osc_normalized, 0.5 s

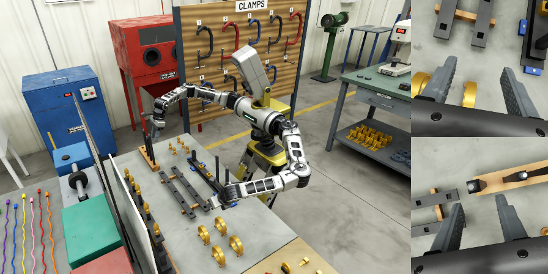R 564 -303 222, 34 0 -94, -2 -100 -1, 40. L 512 255 145, -1 -62 -79, -100 2 0, 55. Base. Camera 955 956 1019, -43 -73 -53, -85 53 -4

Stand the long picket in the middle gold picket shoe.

[0.171, -0.025, -0.024, 0.000, 0.000, 0.000, 0.28, 0.000, 0.000, 0.000, 0.000, 0.000, 0.000, 0.00, 0.000, 0.000, 0.000]
